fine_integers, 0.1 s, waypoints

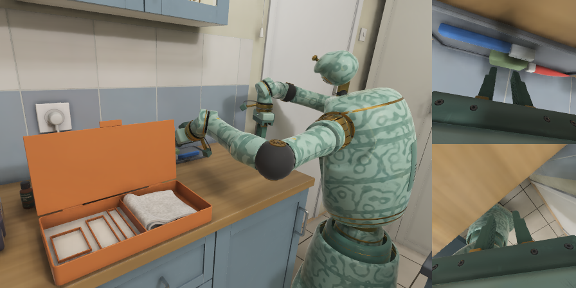R 425 122 60, 0 0 -100, 72 -69 0, 30. L 634 414 56, 79 -16 -59, 20 98 -1, 26. Base. Camera 2 1107 378, 52 -79 -32, -83 -56 6
42468,12188,5950,-28887,-12332,-1,3005,63385,41416,5645,2116,21967,-1219,2613,0,0,0

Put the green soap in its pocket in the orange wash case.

42485,12171,5848,-28881,-12327,-1,3005,63473,41559,5493,2152,21921,-1207,2613,-1,3,-8
